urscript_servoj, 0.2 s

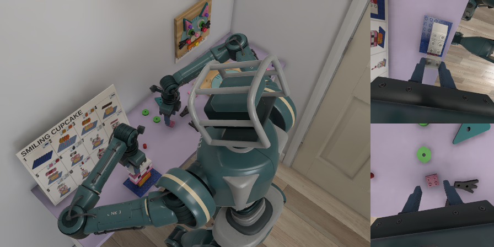R joints 92 35 -111 102 -92 70 48, 445 -136 50, 1 0 -100, 33 -94 0, 50. L joints 70 50 -69 130 84 -103 -10, 338 173 146, -1 1 -100, -100 -5 1, 30. Torso joints 382. Base. Camera -244 543 1322, 39 -44 -81, -74 -67 0
servoj([1.6138, 0.6030, -1.9434, 1.7763, -1.6110, 1.2162, 0.8371]) # right
rq_move(138) # right
servoj([1.2276, 0.8706, -1.2053, 2.2678, 1.4688, -1.7917, -0.1722]) # left
rq_move(184) # left
set_torso([0.382])
set_base([0.000, 0.000, 0.0000])

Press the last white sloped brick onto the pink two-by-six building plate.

servoj([1.2080, 0.8737, -1.2186, 2.2669, 1.4412, -1.7759, -0.1795]) # left
rq_move(255) # left
set_base([0.000, 0.000, -0.0001])
